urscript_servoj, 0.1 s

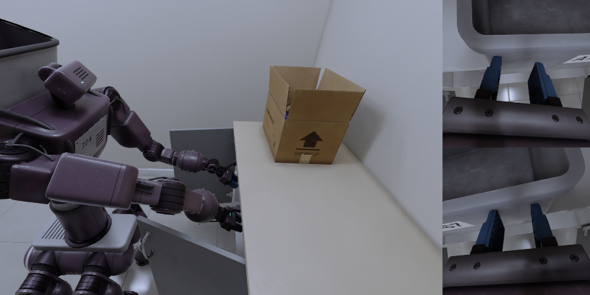R joints 90 8 -128 53 -159 49 134, 759 11 652, 83 -2 -56, -3 -100 0, 40. L joints 33 20 -3 70 -150 29 -13, 751 295 652, 81 -17 -57, -21 -98 -1, 40. Torso joints 175. Camera 633 -596 1494, 2 83 -55, 100 1 4
servoj([1.5750, 0.1436, -2.2360, 0.9229, -2.7723, 0.8503, 2.3363]) # right
rq_move(146) # right
servoj([0.5706, 0.3465, -0.0587, 1.2135, -2.6148, 0.4982, -0.2288]) # left
rq_move(146) # left
set_torso([0.175])

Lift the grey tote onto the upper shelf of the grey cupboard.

servoj([1.5339, 0.1000, -2.2205, 0.7197, -2.7212, 0.7230, 2.2396]) # right
servoj([0.6669, 0.3583, -0.0822, 1.0756, -2.5613, 0.4581, -0.2624]) # left
